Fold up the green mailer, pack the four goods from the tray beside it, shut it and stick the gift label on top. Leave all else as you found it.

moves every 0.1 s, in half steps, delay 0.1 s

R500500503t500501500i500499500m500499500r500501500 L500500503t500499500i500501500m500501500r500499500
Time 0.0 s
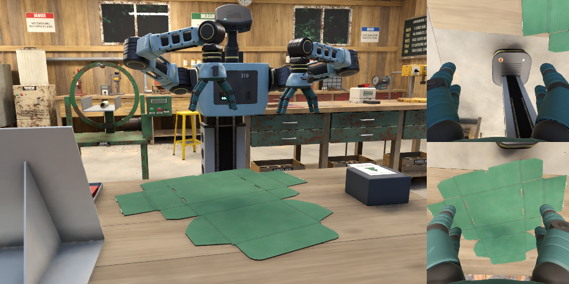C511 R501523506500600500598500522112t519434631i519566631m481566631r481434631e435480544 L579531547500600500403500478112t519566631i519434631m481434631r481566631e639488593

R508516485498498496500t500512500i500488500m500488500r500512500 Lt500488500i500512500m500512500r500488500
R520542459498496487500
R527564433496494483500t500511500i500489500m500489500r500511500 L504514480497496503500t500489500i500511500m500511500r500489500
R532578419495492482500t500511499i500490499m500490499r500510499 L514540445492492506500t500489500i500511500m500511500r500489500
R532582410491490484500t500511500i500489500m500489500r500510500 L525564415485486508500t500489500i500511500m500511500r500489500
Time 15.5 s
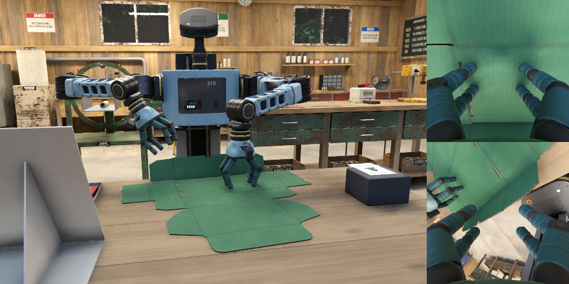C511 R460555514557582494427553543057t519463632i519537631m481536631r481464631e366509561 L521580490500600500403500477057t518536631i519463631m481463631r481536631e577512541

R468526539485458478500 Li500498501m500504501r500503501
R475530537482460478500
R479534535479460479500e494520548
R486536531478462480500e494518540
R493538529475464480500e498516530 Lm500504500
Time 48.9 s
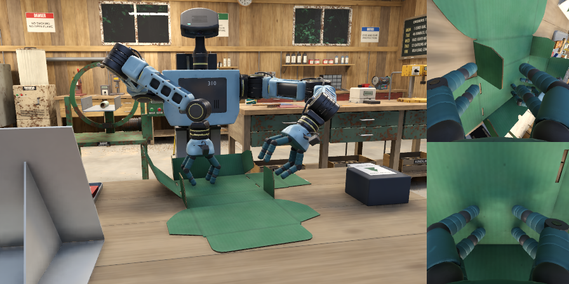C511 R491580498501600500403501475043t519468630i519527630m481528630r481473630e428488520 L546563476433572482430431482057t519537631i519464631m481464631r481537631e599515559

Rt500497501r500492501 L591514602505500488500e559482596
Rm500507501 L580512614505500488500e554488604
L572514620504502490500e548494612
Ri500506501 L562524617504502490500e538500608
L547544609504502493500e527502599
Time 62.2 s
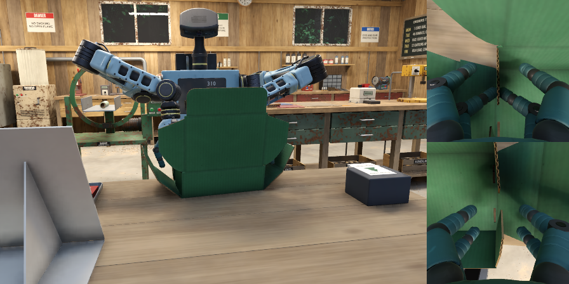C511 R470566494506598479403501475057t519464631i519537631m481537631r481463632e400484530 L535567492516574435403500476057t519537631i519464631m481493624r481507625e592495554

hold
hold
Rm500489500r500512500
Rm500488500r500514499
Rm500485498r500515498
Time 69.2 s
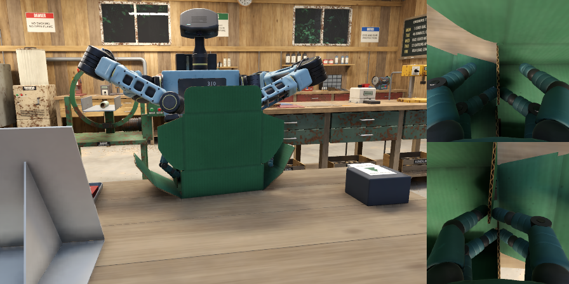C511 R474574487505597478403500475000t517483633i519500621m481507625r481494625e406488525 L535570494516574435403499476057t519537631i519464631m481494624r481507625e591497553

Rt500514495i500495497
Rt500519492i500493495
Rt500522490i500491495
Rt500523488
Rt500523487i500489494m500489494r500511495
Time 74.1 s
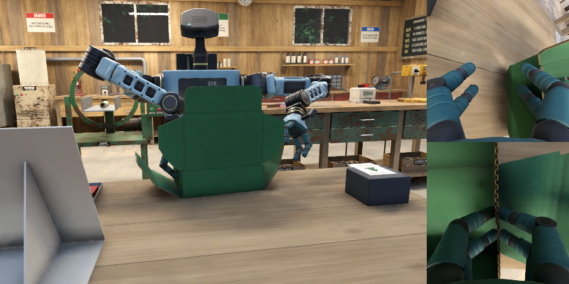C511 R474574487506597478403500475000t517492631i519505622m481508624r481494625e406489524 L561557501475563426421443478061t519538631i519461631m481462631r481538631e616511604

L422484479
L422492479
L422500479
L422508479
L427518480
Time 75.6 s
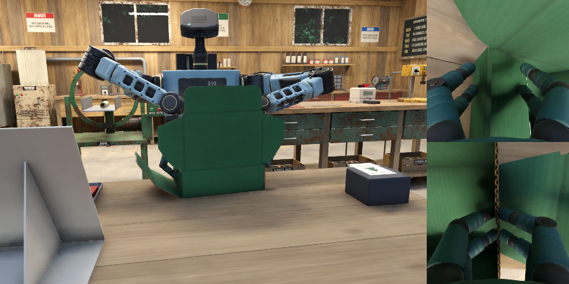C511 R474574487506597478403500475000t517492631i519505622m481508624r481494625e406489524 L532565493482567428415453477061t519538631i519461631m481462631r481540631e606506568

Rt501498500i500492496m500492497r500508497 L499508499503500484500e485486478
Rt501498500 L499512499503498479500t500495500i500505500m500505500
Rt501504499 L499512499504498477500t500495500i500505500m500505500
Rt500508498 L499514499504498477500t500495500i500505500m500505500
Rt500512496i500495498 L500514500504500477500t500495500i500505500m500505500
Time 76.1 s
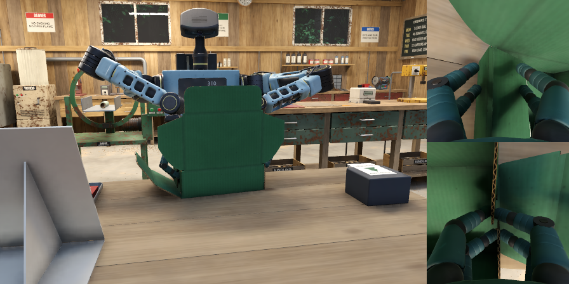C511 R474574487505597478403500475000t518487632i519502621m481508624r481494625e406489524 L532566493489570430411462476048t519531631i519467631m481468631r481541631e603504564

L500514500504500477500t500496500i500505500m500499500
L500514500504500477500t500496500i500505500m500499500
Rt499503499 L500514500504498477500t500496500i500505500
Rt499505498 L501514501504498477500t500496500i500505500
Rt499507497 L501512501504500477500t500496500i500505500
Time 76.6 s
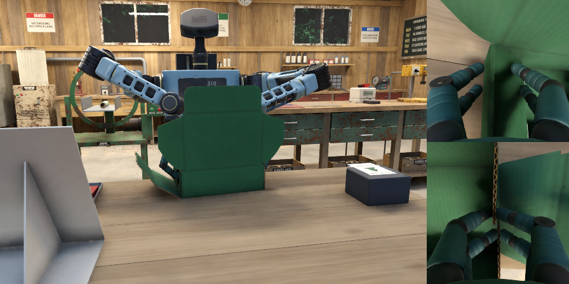C511 R474574487506597478403500475000t517489632i519503622m481508624r481494625e406489524 L532569493501573432406477475035t519525631i519474631m481469631r481541631e599502559

Rt499510496 L501512501503500479500t500496500i500505500
Rt499513495i500493497 L504512501503500481500t500496500i500505500r500499500
Rt500515494 L504512501502498483500t500501500i500505500e476492479
L504512501502498483500i500505500
L506512502501498484500i500505500
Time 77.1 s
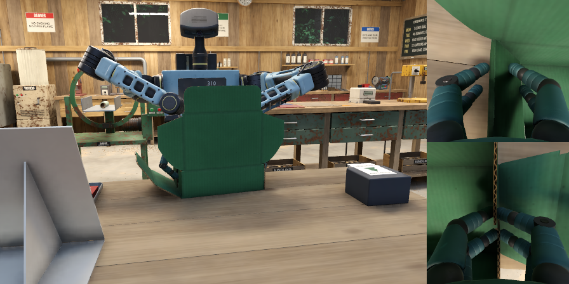C511 R474575487506597478403500475000t517491631i519504622m481508624r481494625e406489524 L533571494511573433404490474025t519522631i519481631m481469631r481541631e594501554

L506512502501500484500i500505500
L507512501499500486500i500501500m500501500
L504512498t500491498i500512495m500514497r500486499
L505512497500500497500t500483494i500523488m500527492r500472495
L504510498t500478491i500529482m500533487r500464490
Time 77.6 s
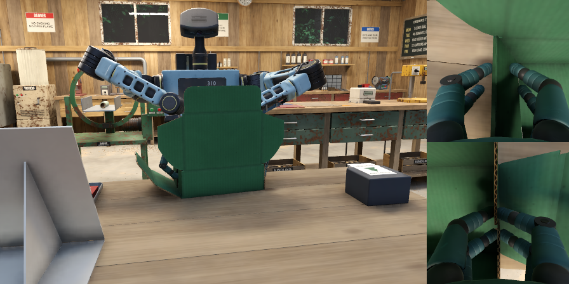C511 R474575487506597478403500475000t517491631i519505622m481508624r481494625e406489524 L534573494517572433403499474018t519521630i519487630m481475630r481535631e591500551

L501506499t500483493i500527485m500523490r500473492
Lt500481492i500530483m500516493r500479492
Li500529484r500481493
hold
Li500527485
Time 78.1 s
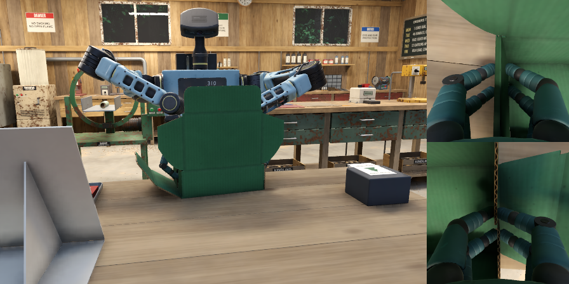C511 R474575487506597478403500475000t517491631i519505622m481508624r481494625e406489524 L535573494518572433404499474008t519515629i519491629m481490626r481521629e591501551

L499504499500500500500
L499506499501500496500
L496512499501502493500
L496520499
L497524500
L499524499i500528483m500516492r500479492
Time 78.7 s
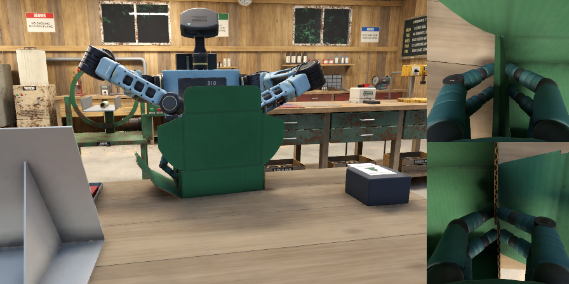C511 R474575487506597478403500475000t517491631i519505622m481508624r481494625e406489524 L535574494520572433404502474008t519515629i519491629m481491626r481521629e590501550

hold
hold
hold
L497528497
L497532497
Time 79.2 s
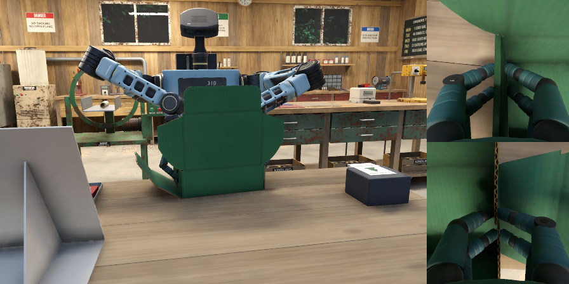C511 R474575487506597478403500475000t517491631i519505622m481508624r481494625e407489524 L535574494520572434404502473007t519514629i519492629m481491626r481519629e590501550

hold
hold
hold
hold
hold
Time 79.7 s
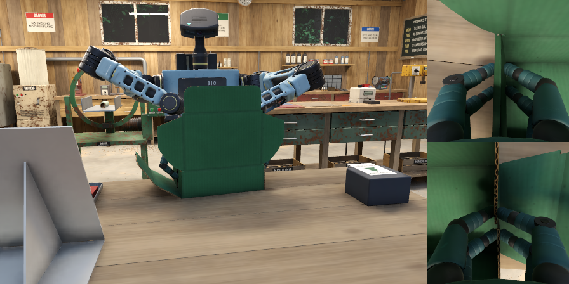C511 R474575487506597478403500475000t517491631i519505622m481508624r481494625e407489524 L535574494520572434404502473006t519513628i519492629m481491626r481518629e589501550

Rt501501499m500495498r500505498 L499524499498502496500t500488495i500522488m500509496r500489495
L499518499500502492500t500491497i500518491m500505498r500494497
L499516499t499493498i500515494m500502500r500498499
Rt500506497i500494497 Lt499494499i500513495m500499501r500500499
Ri500498499 L499522499t499495499i500512496m500498501r500501500
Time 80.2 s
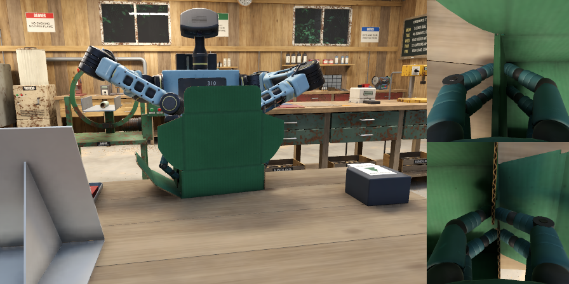C511 R474575487506597478403500475000t518488632i519502622m481508624r481494625e406489524 L535574494522573435404505473007t519514629i519491629m481491626r481519629e589501550

Rm500497499r500503499 L499528499t500496499i500511496m500497501r500502500
L499534499i500510496m500497501r500502500
L499538499t500497500r500503501
Li500510497m500498501
Lt500499500m500498501r500502501
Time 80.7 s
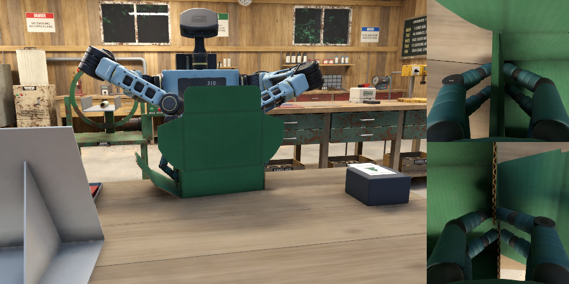C511 R474575487506597478403500475000t518489631i519504622m481509624r481493625e407489524 L535575494522574436404506474007t519512629i519489630m481487628r481522629e588501549

L503518497r500502500
L504506496i500511496
L504504496m500499500
Li500510496
hold
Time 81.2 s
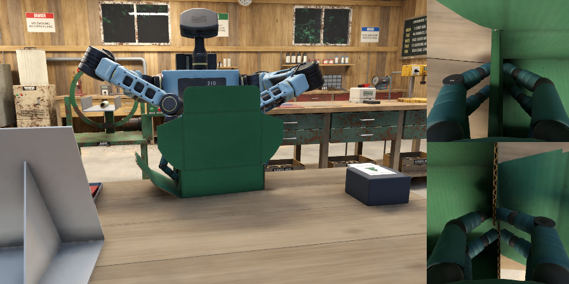C511 R474575487506597478403500475000t518489631i519504622m481509624r481493625e406489524 L535575494522575437404506474008t519512629i519489631m481486629r481524630e588501549

hold
L500500500500500500500
hold
hold
Lt500496499i500512496m500503500r500497500
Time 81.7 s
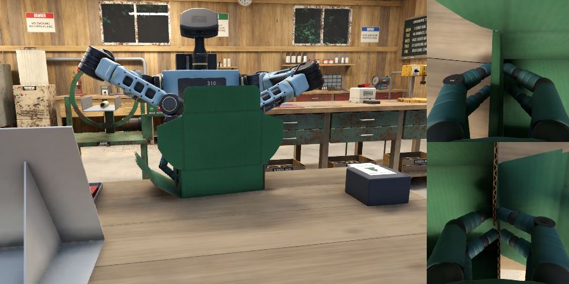C511 R474575487505597478403500475000t518489631i519504622m481509624r481493625e406489524 L535575494522575438404506473007t519513629i519489631m481485629r481524629e588501549

L500500500500500500500
hold
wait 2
Li500510496
Lt500498499i500505498
Lt500501500i500499500
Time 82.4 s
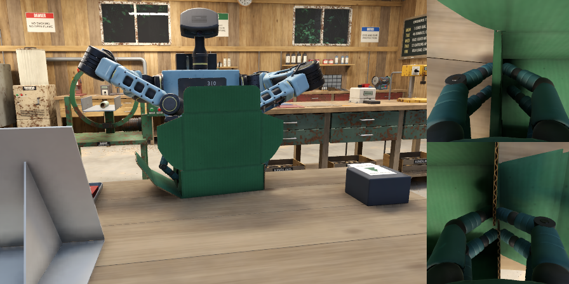C511 R474575487505597478403500475000t518489631i519504622m481509624r481493625e406489524 L535575494523576439404507473005t519512629i519491631m481488628r481522629e588501549

Lm500501500r500498500
Li500501500r500495500
Lt500499500r500493500
Lr500494500
Li500502499
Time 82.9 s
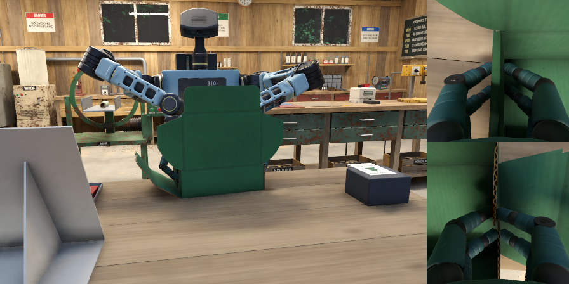C511 R474575487506597478403500475000t518489631i519504622m481509624r481493625e406489524 L535575494522576438404506473009t519514630i519489632m481489628r481518629e588501549

Lt500498500
Lt500498499i500503499r500497499
Lt500501501m500497502r500502501
Lt500503501i500502499m500499502r500503501
Lm500500502
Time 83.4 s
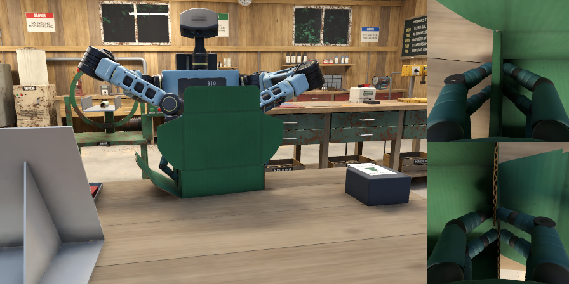C511 R474575487506597478403500475000t518489631i519504622m481509624r481493625e406489524 L535575494522576438404506473008t519513630i519489632m481488629r481515630e588501549

R500508497 L501500496495502503500r500502501
L502500491488504508500i500501500m500503501
L502500489484504509500m500504500
Lm500504500
Lt500495499i500510496m500508497r500491498
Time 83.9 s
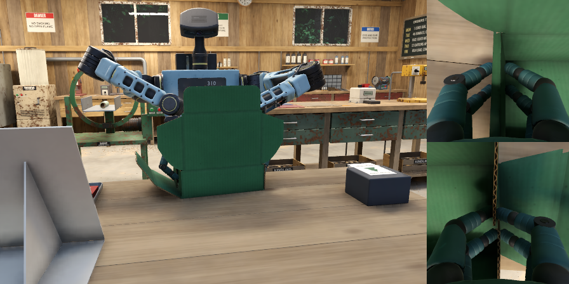C511 R474575487506597478403500475000t518489631i519504622m481509624r481493625e406489524 L535575493519573435404502474012t519516631i519488632m481488631r481519631e590501551

Lt500487495i500522489m500520490r500479492
L503504497t500480490i500532480m500530481r500469484
Lt500482490i500532479m500531479
Lt500484491m500530480r500478487
L500504497t500486493i500527483m500526484r500481490
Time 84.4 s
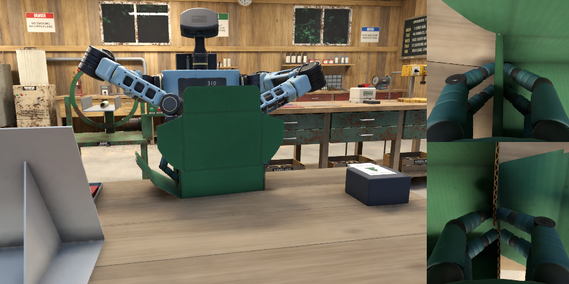C511 R474575487506597478403500475000t518489631i519504622m481509624r481493625e407489524 L535575493519573434404501474003t519511629i519492631m481491630r481510629e590502551

Ri500498499m500498499r500502499 L500512497497502495500t500490495i500522487m500521488r500486493
L500518497498502493500t500492497i500519490m500517491r500490495
L500520497498502493500t500494498i500516492m500515493r500493497
Ri500497499 L500522497t500495498i500514493m500513494r500491496
Rt500505498 L500526497t500496499i500513494m500511495r500493497
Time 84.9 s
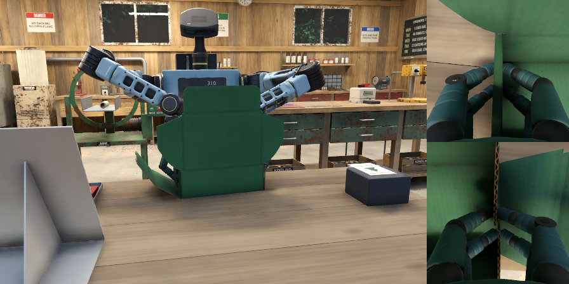C511 R474575487505597478403500475000t518490631i519505622m481509624r481493625e407489524 L535575493520573435404503474004t519511629i519491631m481491630r481512629e590502550

L500532497i500512494m500510495r500494497
L501538499t499497499i500511495m500509496r500494498
L501544499r500495498
Lm500509496
R501502496 L501502496500500500500t500498499i500510495m500508496r500496498
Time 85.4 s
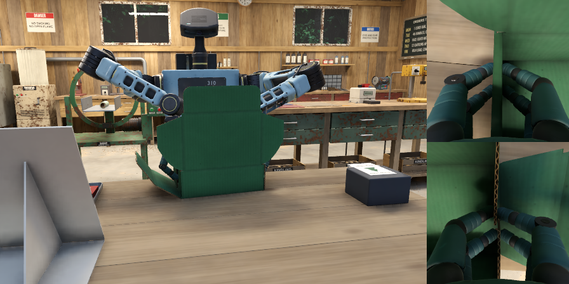C511 R474575487506597478403500475000t518490630i519505622m481509624r481493625e407489524 L535575493519574436403503474005t519511629i519490631m481491630r481512629e590502550

L501502496499500499500
R500502497
hold
hold
hold
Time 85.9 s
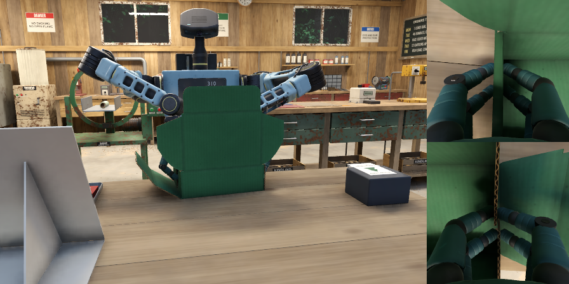C511 R474575486505597478403500475000t518490630i519505622m481509624r481493625e407489524 L535575492519576438403503474005t519512629i519491630m481491630r481513629e590502551

L499502499t500492497i500516493m500514493r500488495
L497498497491502498500t500486494i500525487m500523488r500479490
L498494496486504498500t500485493i500526485m500524486r500478489
L498500496
L500508497487502497500
L499516499
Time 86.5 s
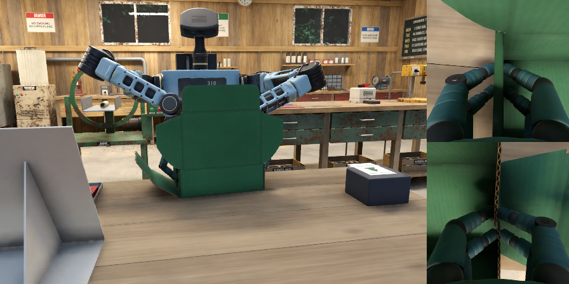C511 R474575486505597478403500475000t518490630i519505622m481509624r481493625e406489524 L535575492518574435403502475004t519511629i519492630m481492630r481511629e590502551

R500506500500500500500 L499522499
L499522499
hold
hold
hold
L500520500
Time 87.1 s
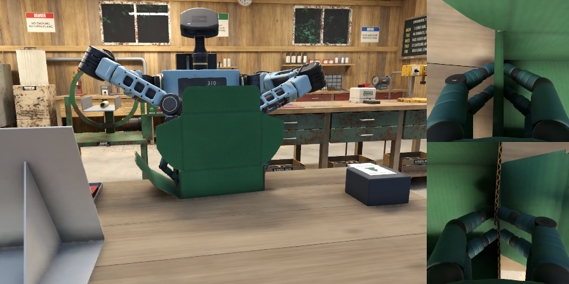C511 R474575486506597478403500475000t518490630i519505623m481509624r481493625e407489524 L535575492517575436403502476004t519511629i519492630m481492630r481511629e590502551

L499522499
L499524499
L499526499
L499528499
L497530497
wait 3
L499530499t500488494i500524486m500522487r500482490
Lt500491496i500520489m500519490r500485493
Lt500493497i500518491m500516492r500488495
Lt500494498i500516492m500514493r500490496
Lt500495498i500515493m500513494r500492496
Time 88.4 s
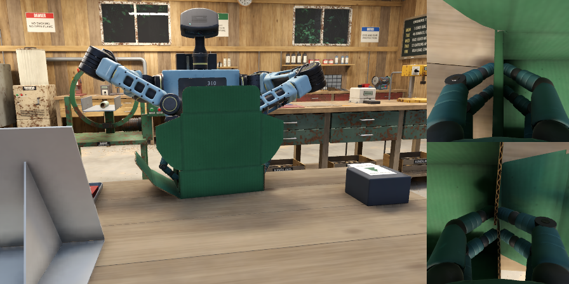C511 R474575487505597478403500475000t518490630i519505623m481509624r481493625e407489524 L535576492517575436403501476004t519511629i519491631m481491630r481511629e590502551

Li500514494m500512495r500493497
Lt500496498i500513494m500511495
Lt500496499i500512495r500494498
Lm500510496
Lt500497499
Li500512495
Lr500495498
L500524500t500493498i500517492m500515493r500489496
L500514500t500491496i500520490m500518491r500486494
L500502500
L500492500
L500486500490500491500
L501488501491500486500r500486493
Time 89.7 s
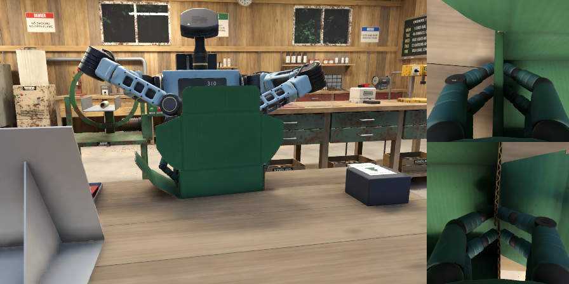C511 R474575486505597478403500475000t518490630i519505622m481509624r481493625e406489524 L535575492518575436403502476004t519511629i519491631m481492630r481512629e591502551

L501490501493500483500r500485493
L501496501494500486500
hold
L503500500
hold
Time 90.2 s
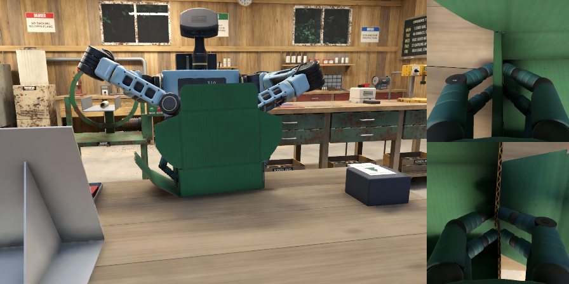C511 R474575486506597478403500475000t518490630i519505622m481509624r481493625e406489524 L535573492522573435403508476004t519512629i519492631m481493630r481513630e589501550

Lt500490496m500514492r500483492
R500506500
hold
Lt500493497i500514493m500511495r500487494
L501502499493498502500t500497499i500505498m500504498r500495498
L499504499492498506500t500501500i500499500m500499500r500501500
L499502499491500508500t500502500i500498500m500498500r500502500
L497500500492500506500
L496498502493500505500e501500501
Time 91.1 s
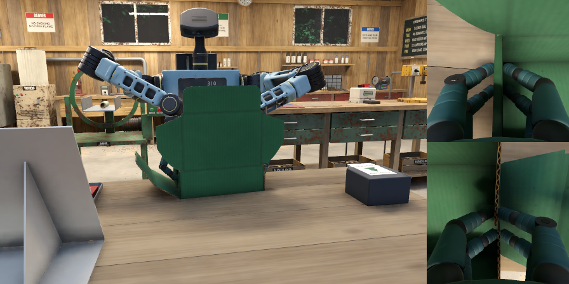C511 R474575486506597478403500475000t518491630i519506623m481509624r481493625e406489524 L535574492520572434403504476009t519514630i519489631m481490630r481516630e590502550

L496498502496500504500e501496501
L496498502498500506500m500501499
L497498500498500506500
L497498500i500501499
L497496500m500503498r500498499
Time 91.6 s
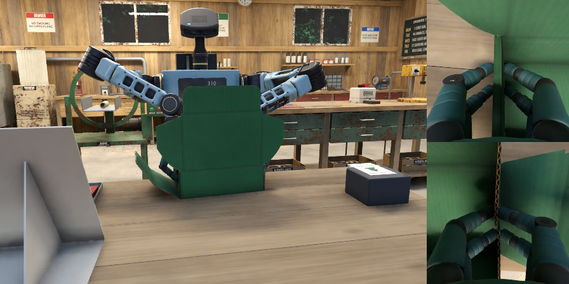C511 R474575486506597478403500475000t518490630i519506623m481509624r481493625e406489524 L535574491517572432403500476011t519515630i519488631m481488631r481517630e591501551

Lm500504498
Li500502499m500505498
hold
Li500503499m500506498
Lr500498500
Lm500507498
Lt500497499i500509496m500508497r500494498
Lt500491497i500517492m500516493r500484494
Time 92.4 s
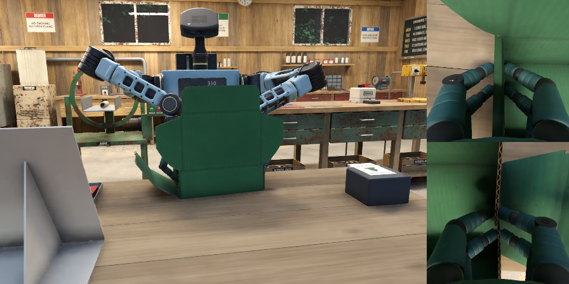C511 R474575486505597478403500475000t518490630i519506623m481509624r481493625e406489524 L535573491516572432403499476011t519515630i519488631m481488630r481517630e591501551

Lt500486494i500524487m500523488r500478490
Li500520489m500520489r500482492
L497500503r500484492
L497504503
hold
hold
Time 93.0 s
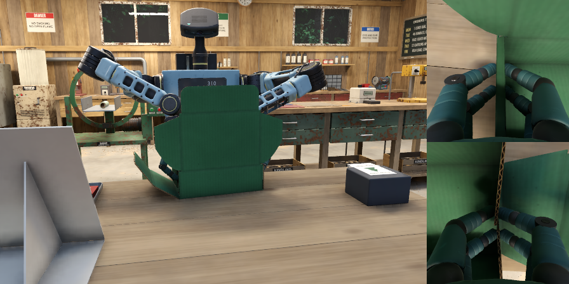C511 R474575486505597478403500475000t518490630i519506623m481509624r481493625e406489524 L534574492517572432403499476004t518512629i519492629m481492629r481512628e591502551

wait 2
L497498500499498499500
L499498501498498496500
L499498501498496496500
L499498501500496494500
hold
